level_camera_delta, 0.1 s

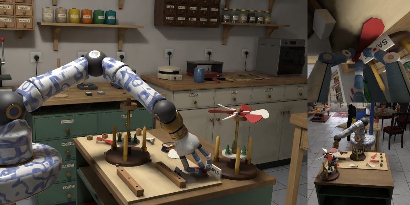R 187 483 1127, 56 82 10, 67 -52 53, 19, tips 0 -16 147, 16 10 146, -15 9 147. Base. Camera 519, 1 22 98, 100 -4 0

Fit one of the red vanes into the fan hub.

R500500500500500500492t500502500i496497500m504498500 B500500500
